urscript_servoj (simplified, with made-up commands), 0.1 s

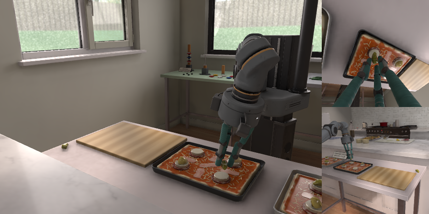R joints -29 -9 65 29 -52 119 90, 591 311 78, -2 -28 -96, 100 -3 -1, 24. Torso joints 758. Base. Camera 1102 749 421, -55 -79 -28, -82 57 -2
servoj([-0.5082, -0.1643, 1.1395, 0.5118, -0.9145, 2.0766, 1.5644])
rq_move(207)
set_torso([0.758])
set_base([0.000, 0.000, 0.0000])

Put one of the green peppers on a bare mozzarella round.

servoj([-0.4369, -0.2526, 1.1161, 0.6000, -0.8615, 1.9881, 1.6421])
rq_move(216)
set_base([0.000, 0.000, 0.0001])
